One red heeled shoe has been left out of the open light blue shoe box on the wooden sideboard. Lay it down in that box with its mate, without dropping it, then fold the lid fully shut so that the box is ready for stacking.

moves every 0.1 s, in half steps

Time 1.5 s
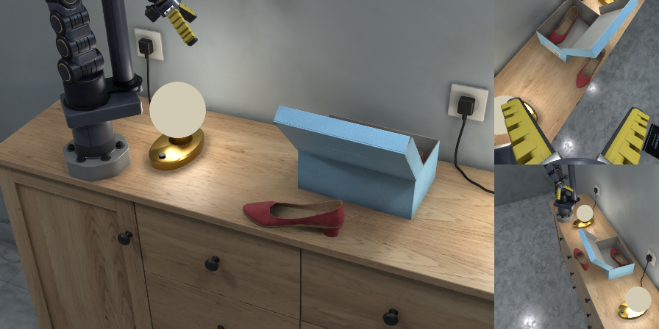C534 R469656596562579501508495400088e398601619

R500500500500500500460
R507516496482478500460
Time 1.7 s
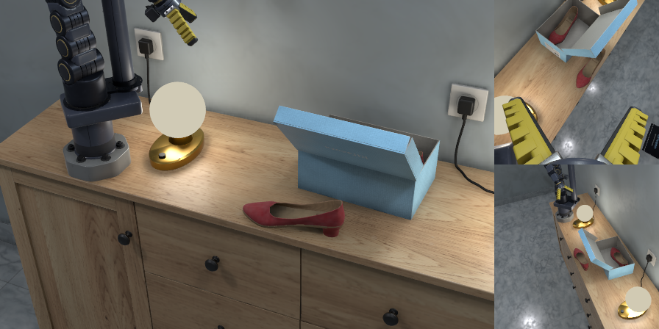C534 R469657596562579501509493401080e398601619

R517542488455446498460
R523560483437426497460
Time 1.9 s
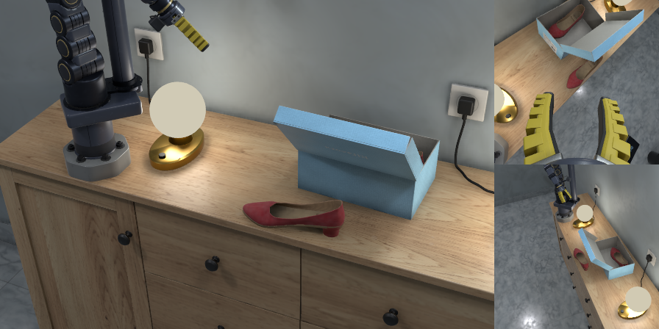C534 R471662595563578500533474409044e399603615

R525562481431420496467
R525562481429418497500
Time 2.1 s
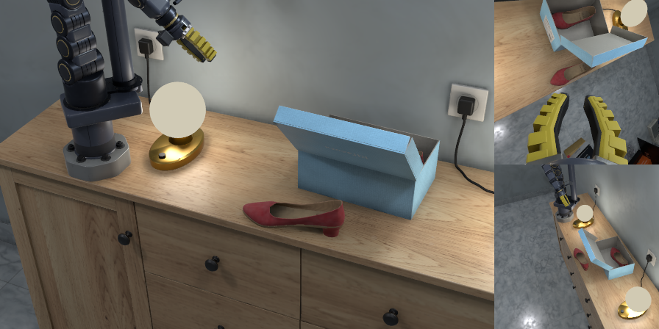C534 R474669593564577500556453432019e401607609

R525562481428418499500
R527562480428420499500
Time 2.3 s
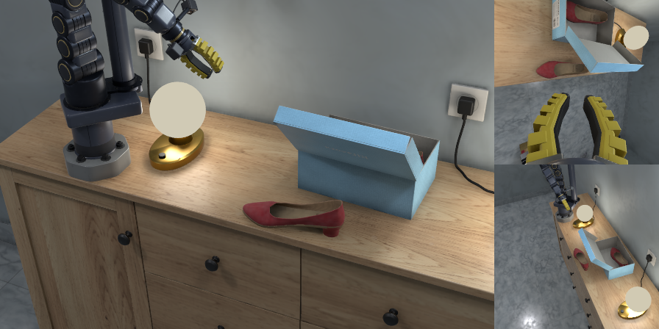C534 R477676591564576499572439467019e403612603

R528562478427420497500
R527564480426420499500
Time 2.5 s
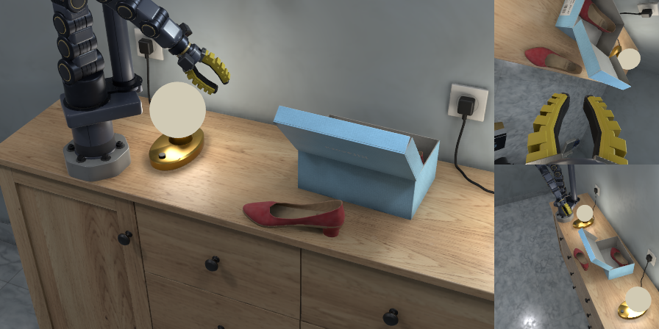C534 R480682589566575498575434506019e406617598

R529564480426422501500
R532564479425422503500
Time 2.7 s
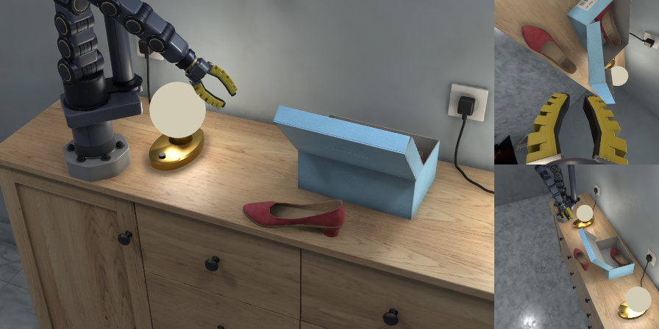C534 R484689587567574497568441544019e410621593

R532564479425422503500
R536562478423424502500
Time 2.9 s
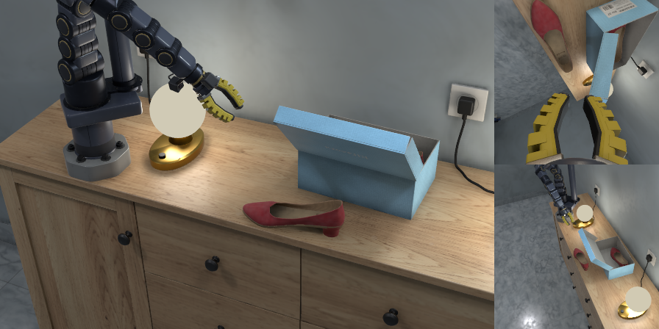C534 R487696584568574496550458576019e416626589

R538562480423424504500
R539560483423424504500
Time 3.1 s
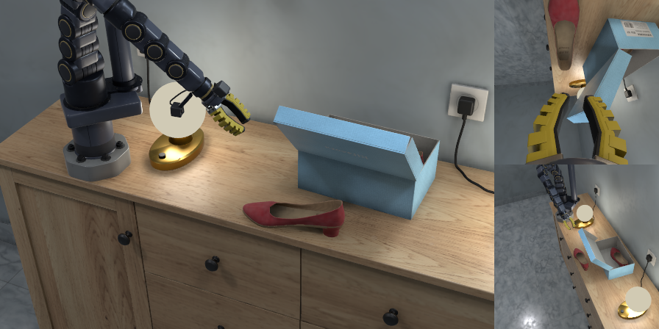C534 R492702582568573494526484595019e424628588

R541558485423422504500e603518516
R542560487422424506500e600528520
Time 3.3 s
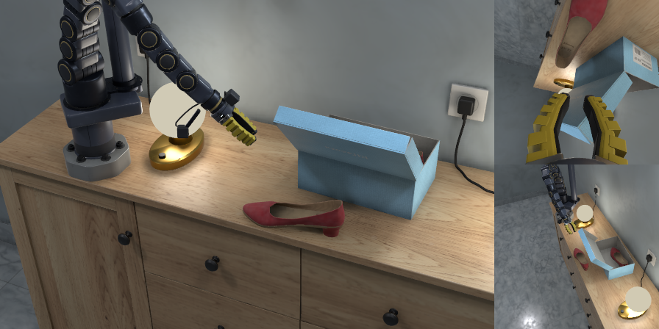C534 R496709581569572493497512599019e434630589

R542556487422426506500e592538518
R540552487422426506500e580542519
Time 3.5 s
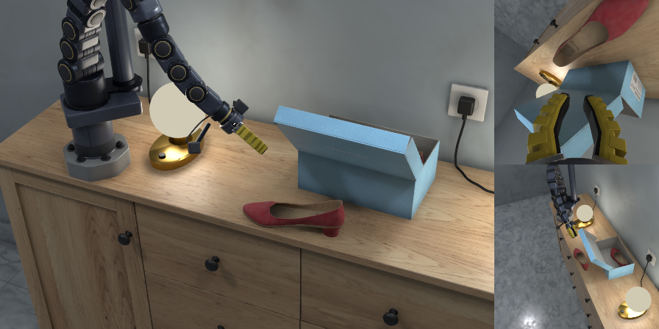C534 R500715579570571492471538588019e444634591

R537552490422426506500e570546517
R536548494421426506500e560546516
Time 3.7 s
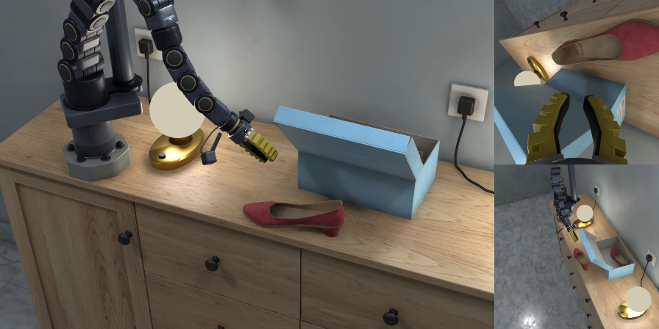C534 R504721578571570491449559562019e452639592

R534548496420428508500e552546514
R531542497420428510500e546544515
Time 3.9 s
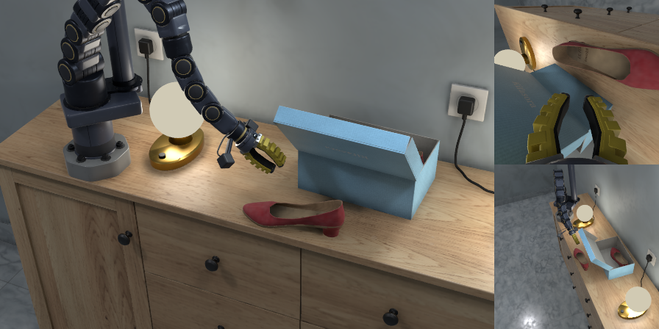C534 R508726578571569489435571527019e458644594

R529542499419428512500e540542514
R527538500419428512500e534540512
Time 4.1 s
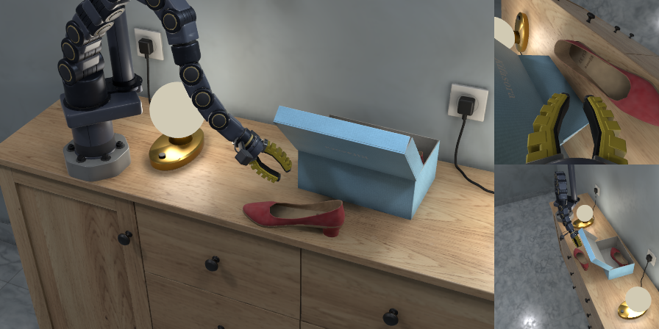C534 R511730577571569488430570487019e462649595

R522536501419428512500e530540513
R518536502419428512500e527540515
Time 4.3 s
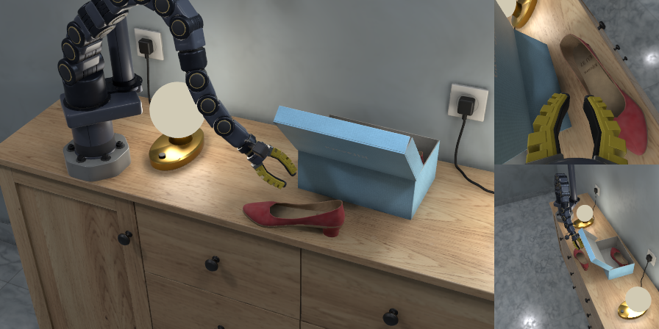C534 R513734578572568487436558450019e466653597

R516536504419430514500e524538512
R512526503440448510500e517526508
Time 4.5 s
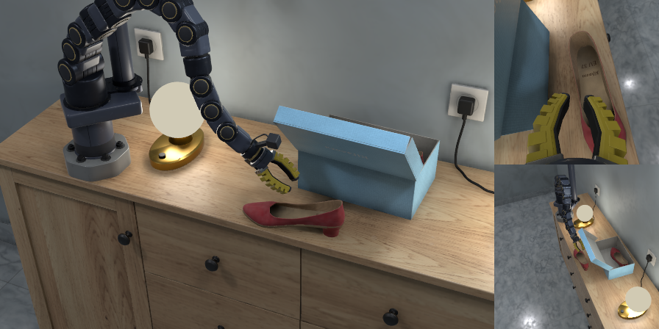C534 R515738578572568485449537422019e468657598

R506512501472476506500e507512504
hold
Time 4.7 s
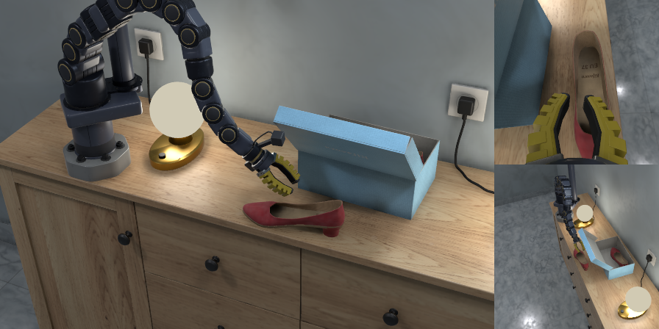C534 R515738578572568485453531417019e469659598

hold
R502502500
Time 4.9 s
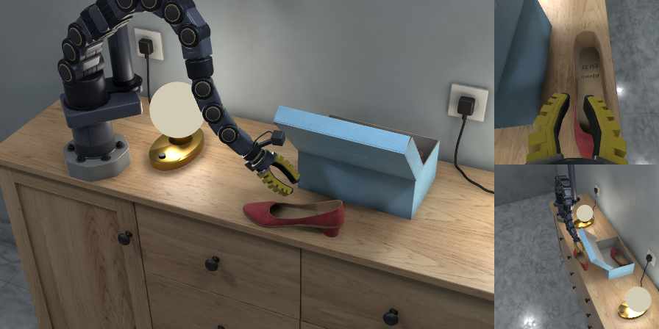C534 R515738578572567484453531417019e469659598

R510520500500502500500
R518540500500504500500
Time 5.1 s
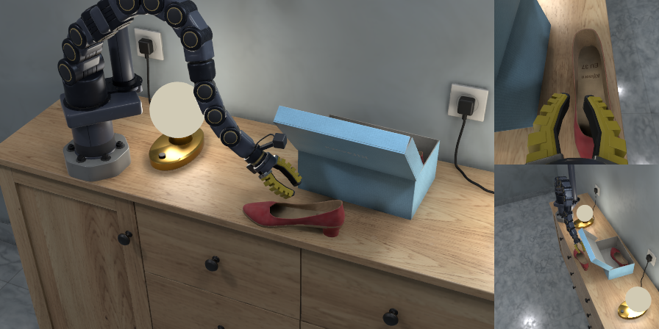C534 R517741578572568484453531417019e470661599

R520548503
R518548504500502500500
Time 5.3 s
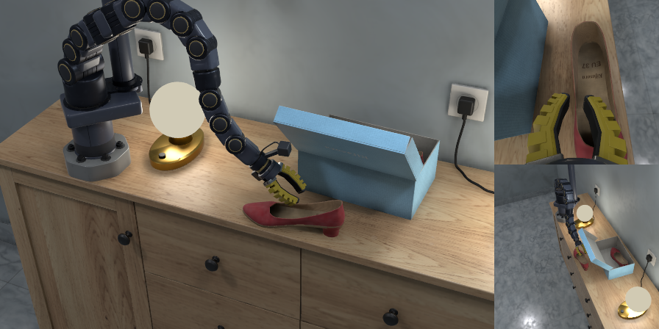C534 R519747578572568483452531418019e472666599

R516540504500502500500
R516532504
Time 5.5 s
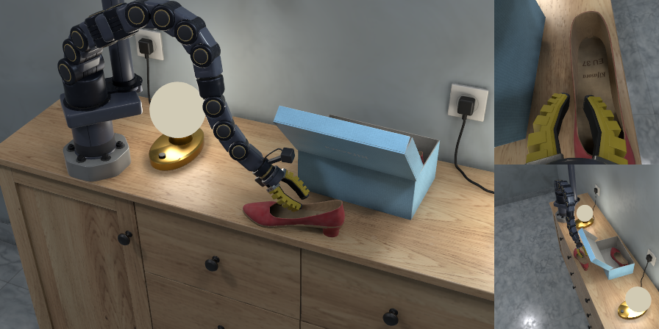C534 R521751578572567483451531418019e474670599

R510526502
R506518501
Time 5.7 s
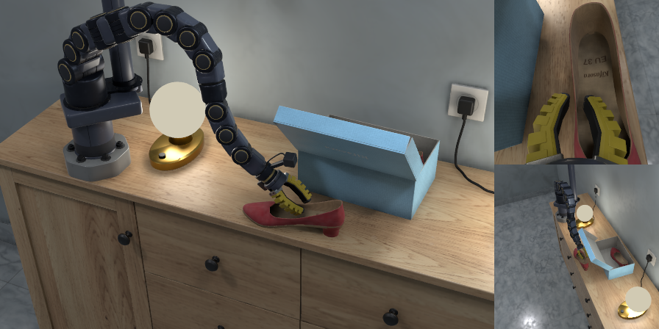C534 R522753579572567483451531418019e475673599

R504508501
R501504502500500500481
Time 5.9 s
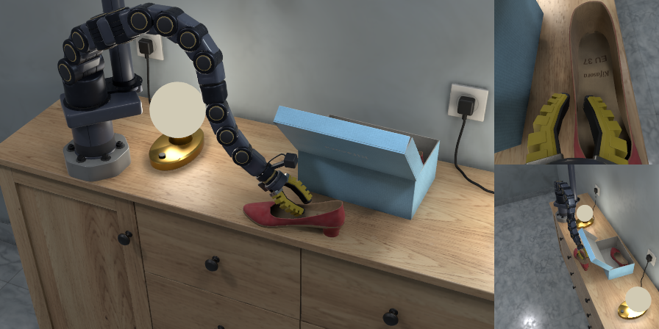C534 R522753579572567482451530418019e475674599

hold
hold
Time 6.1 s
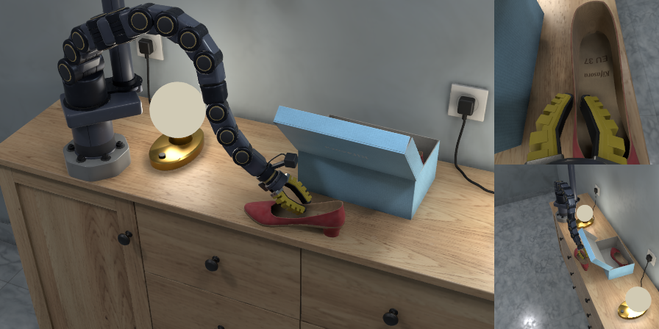C534 R522753579572567482451531418008e475674599

hold
R498502500
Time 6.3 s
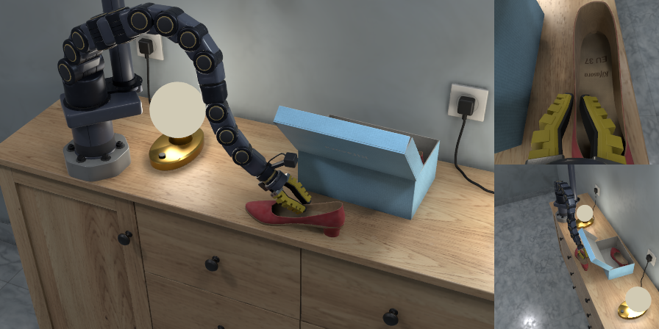C534 R522753579572567482452531418004e475674599

R497490495
R494472490
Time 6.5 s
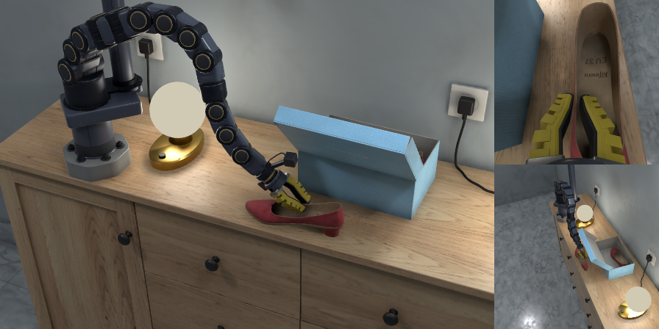C534 R522752578572567483451531418003e475673599

R491450486
R490438483e482444490
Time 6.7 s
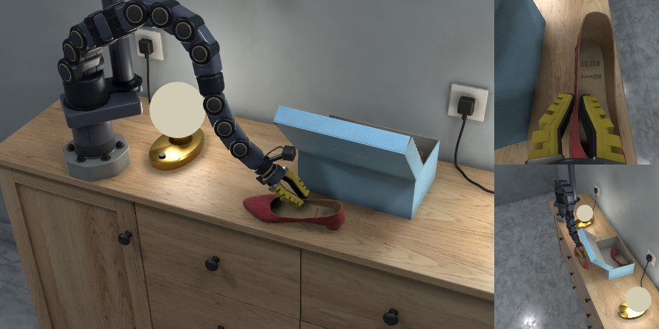C534 R520746577572567483451531418003e474668598

R490438483e480444487
R493444486
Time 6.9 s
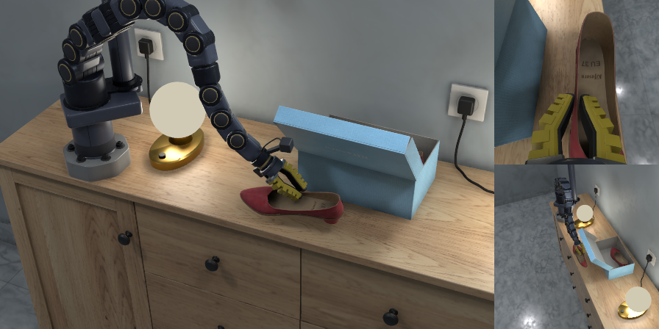C534 R519740575572567483451531418003e471662597

R496466491
hold
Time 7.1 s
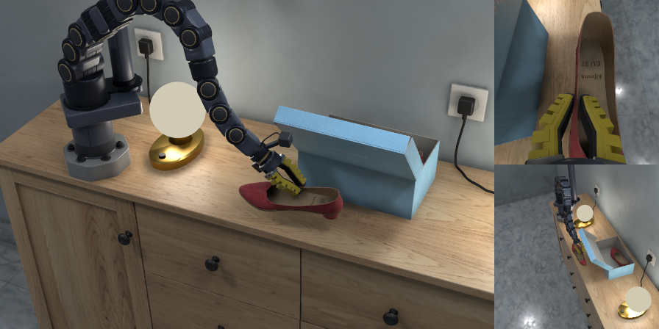C534 R519737574572567483451531418003e470659596

hold
hold
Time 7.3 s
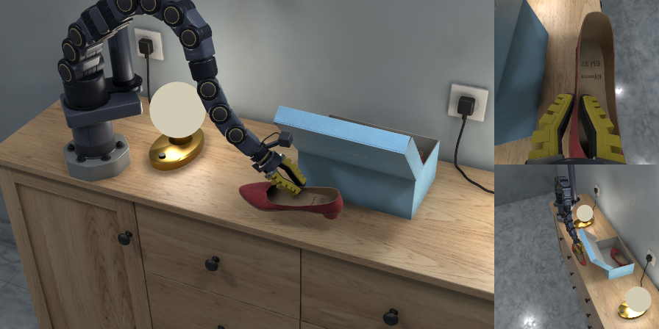C534 R519737574572567483451531418003e470659596

R494460484498504500500
R485422470498510500500
